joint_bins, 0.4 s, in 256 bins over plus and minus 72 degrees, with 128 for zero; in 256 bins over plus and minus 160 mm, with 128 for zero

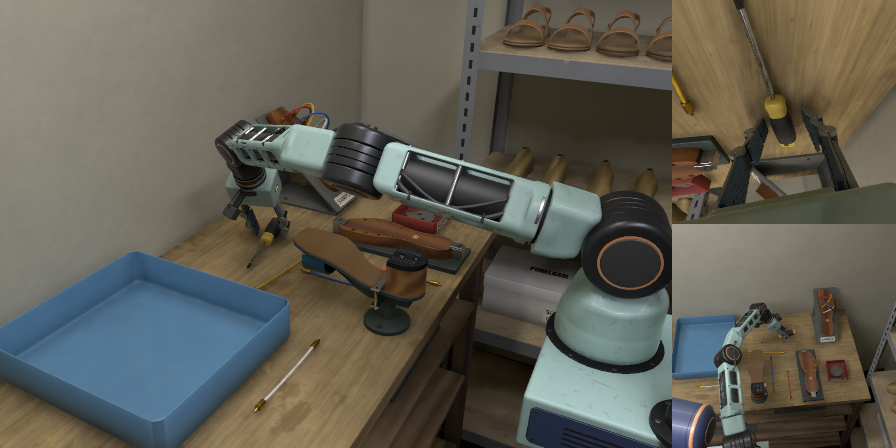R joints -10 78 -57 46 32 57 57, 737 -239 27, 12 -47 -87, 97 26 0, 56. Torso joints 360. Base. Camera 30 776 657, 42 -79 -45, -88 -47 0

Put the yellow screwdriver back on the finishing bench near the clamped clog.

127 124 128 130 127 130 127 104 128 128 128 128
